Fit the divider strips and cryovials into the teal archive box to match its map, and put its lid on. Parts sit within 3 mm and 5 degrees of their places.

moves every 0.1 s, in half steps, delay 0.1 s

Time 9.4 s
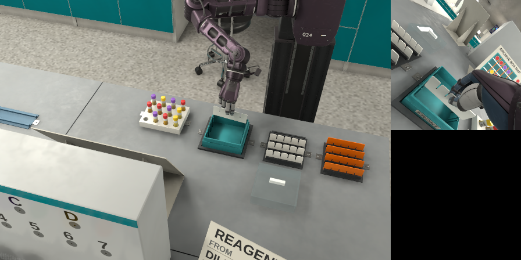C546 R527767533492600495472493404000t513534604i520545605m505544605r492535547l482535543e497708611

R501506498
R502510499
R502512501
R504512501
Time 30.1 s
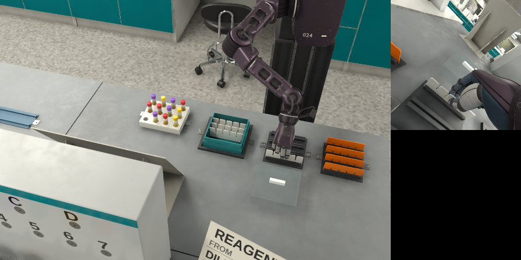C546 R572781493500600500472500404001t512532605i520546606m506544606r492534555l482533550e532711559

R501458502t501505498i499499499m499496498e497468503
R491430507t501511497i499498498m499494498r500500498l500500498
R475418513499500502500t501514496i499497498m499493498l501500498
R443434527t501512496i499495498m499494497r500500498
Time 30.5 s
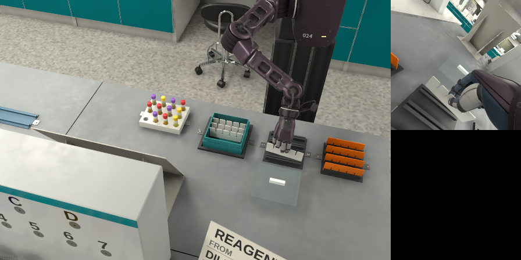C546 R571772494500600500472500404000t513533604i520545605m505543605r492534554l482533549e531706560

R415464537497500505500r500500498l501500498
R396486544497500505500m500493496r500500498e426492567
R393494547497500505500r500500498l500500498e426496575
R393498547497500505500e431500580
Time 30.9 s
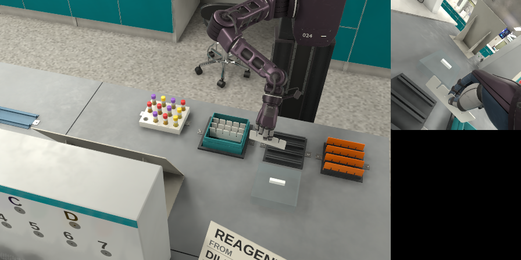C546 R554765501497600498472497404000t513533604i520544605m506542605r492534552l483533547e519702570

R395500547497500505500t500511496r500500498l500500498e438506582
R392500545497500505500
R398500544497500505500
R417502536499500504500r500501498l500501498
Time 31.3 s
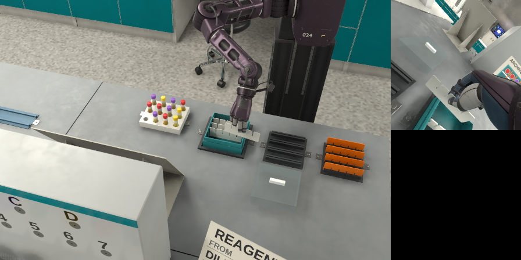C546 R533765510494600496472494404000t513533604i520544605m506542605r492534550l482533545e507702586

R441504527499500504500
R467508516
R486510508
R497508503
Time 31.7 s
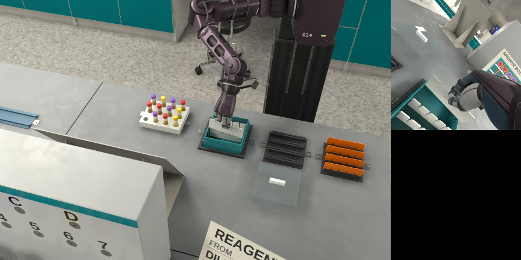C546 R522766515492600495472493404000t513533604i520544605m506542605r492535548l482534543e501705597

Ri499496498r500501499l500501499
hold
hold
R502498499500494500500
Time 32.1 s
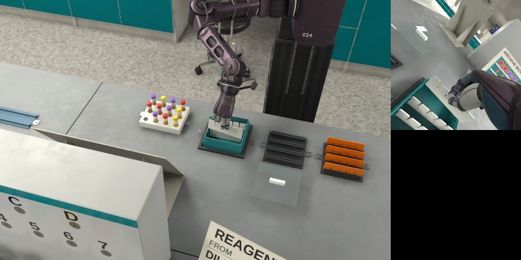C546 R522767515492600495472493404000t513533604i520544605m506542605r492535547l482535543e501705597

R502498499501488502500
R502500499501484502500
R502500499501484502500
R502504499500488500500
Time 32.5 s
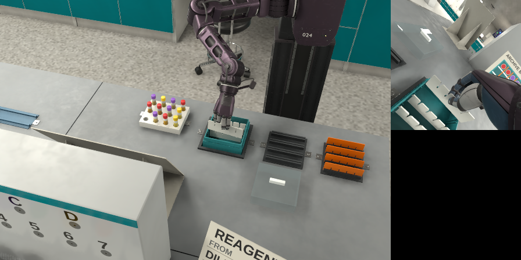C546 R522767514492600495480493402000t513533604i520545605m506542605r492535547l482535542e501705598

R502508499
R502512501t499511496i499497499m498493496r499501500
R502512501
R504510501
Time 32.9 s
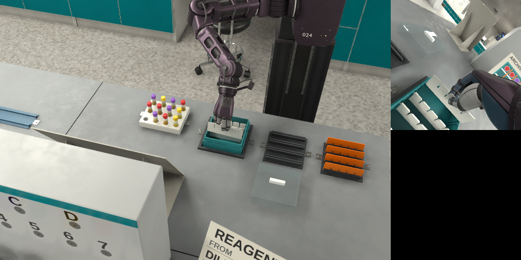C546 R522769514492600494484493402000t513533604i520545605m506542605r492536547l482535542e501706598

R506510498
R506514498e504498491
R504520501499500498500
R502532501498500494500
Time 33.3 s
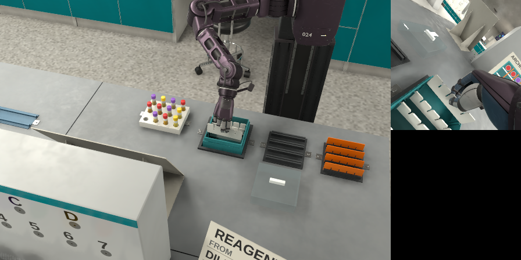C546 R522770514492599494483493402000t511533604i520545605m505542605r491536547l482535542e501706597

R499546502499500490500
R496550501500500492500
R495548504498500494500
R499534502
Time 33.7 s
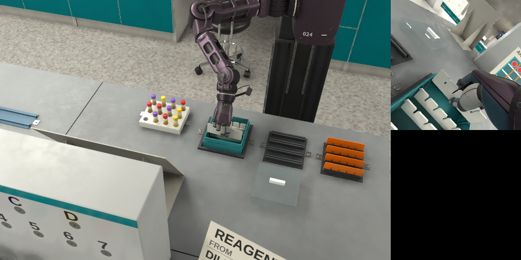C546 R522777514497600493483492402000t512533604i520545605m505542604r491536546l482535542e501708597

R499524502
hold
R500508500502502499500
hold
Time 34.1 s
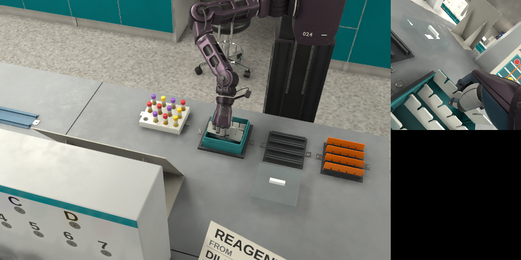C546 R522779514498600492483492402000t512532604i519544605m505541604r491536547l482535542e501710597

hold
hold
R500498500
R500488500
R500480500
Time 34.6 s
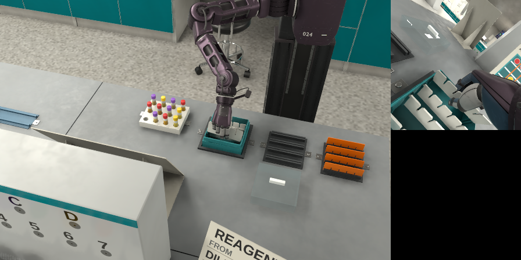C546 R522779515498600493483493402000t512532605i519544605m505541604r491536547l482535542e501710597

R501476502
R502478501
R502482501
hold
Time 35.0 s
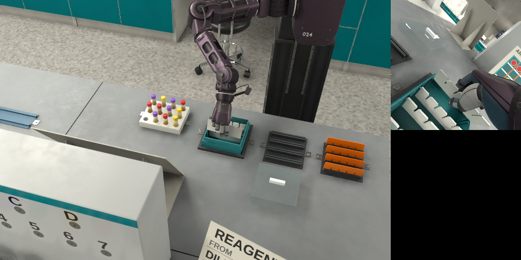C546 R521775514498600493482493402000t512532604i519544605m505541604r491536547l482535542e501708598

hold
hold
R502500499508498500500
R501500498518496497500
R503500495524496497500
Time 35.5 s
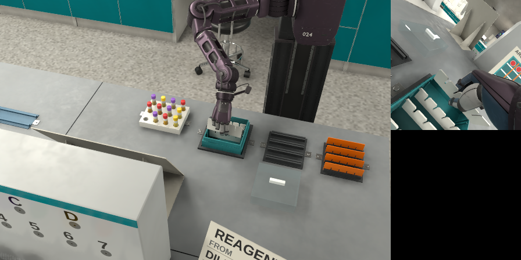C546 R521775515498600494483494402000t512532604i519544605m505541604r491536547l482535542e501708598

R503500495524496497500
R503500497524496497500
R502500499522496498500
R502504499514496498500
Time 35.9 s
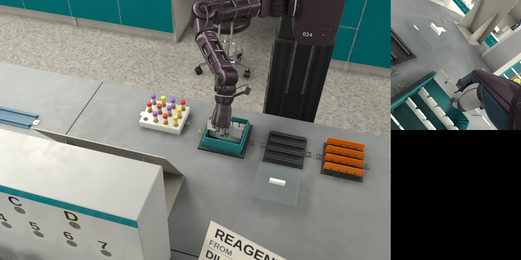C546 R522775514501599510486510402000t512532604i519544605m505541604r491536547l482535542e503705592

R502508499t500513495i500498499m500495498
R502512501
R502512501
R504512501
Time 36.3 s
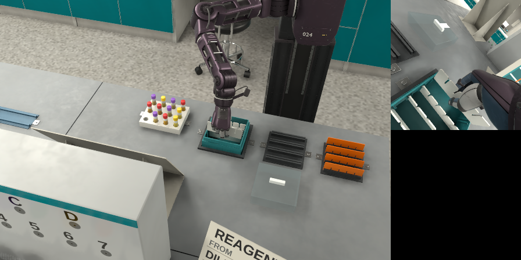C546 R522776514501599516488517402000t512532604i520545605m505541605r491536547l482535542e504705590

R504512501
R502514501498500494500
R501516502497500488500
R499512502497500488500
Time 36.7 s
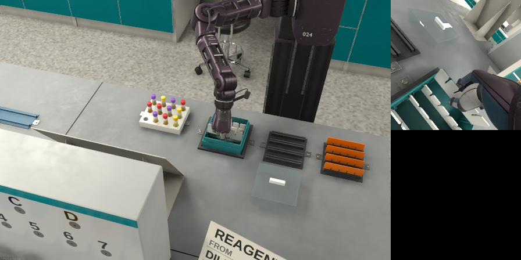C546 R522779514502599516488516402000t512532604i520545605m506541605r491536547l482535542e504706589

hold
hold
hold
R502496501
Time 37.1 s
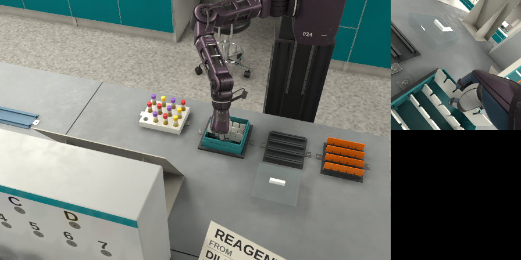C546 R522780514507599514489515402000t512532604i520545605m506540604r491536547l482535542e504708590

R502488501
R502480499
R502478499
R502482501
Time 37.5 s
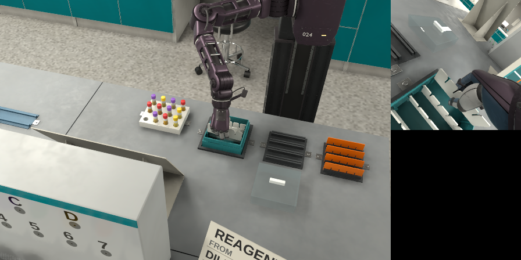C546 R522778514507599515489515402000t512532604i520545605m506541605r491536547l482535542e504707591

R502486501
hold
hold
R502498501
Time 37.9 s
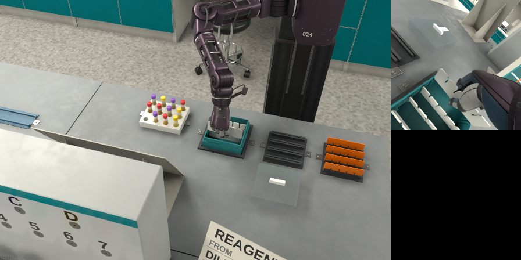C546 R522776514507599515489516402000t512532604i520545605m506541605r491536547l482535542e503706591

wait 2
R502496499497496505500
R502494499496490507500
R502498499498490507500
R502506499
